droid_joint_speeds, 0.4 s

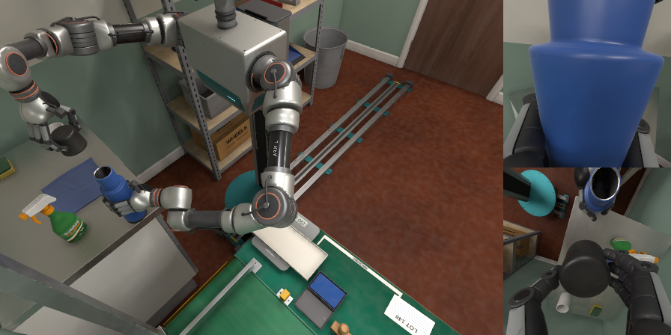R joints 105 10 -83 51 -84 107 -165, 637 -58 353, 0 0 -100, 88 47 0, 66, tips 0 -45 145, 23 31 147, 0 38 146, -23 32 146. L joints 60 42 -91 94 -88 -22 -115, 643 40 148, 69 -72 1, -72 -69 0, 20, tips 0 24 146, 23 -13 139, 0 -14 139, -23 -14 139. Torso joints 740. Base. Camera 589 757 893, -37 -50 -78, -74 67 -8

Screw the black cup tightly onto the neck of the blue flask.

[0.04, -0.03, 0.00, -0.08, 0.01, 0.04, -0.05, 0.60, 0.000, 0.000, 0.000, 0.000, 0.000, 0.000, 0.000, 0.000, 0.000, 0.000, 0.000, 0.000, 0.15, -0.33, -0.09, -0.25, -0.39, 0.11, 0.47, 0.96, 0.000, 0.000, 0.000, 0.000, 0.000, 0.000, 0.000, 0.000, 0.000, 0.000, 0.000, 0.000, 0.000, 0.000, 0.000, 0.000]
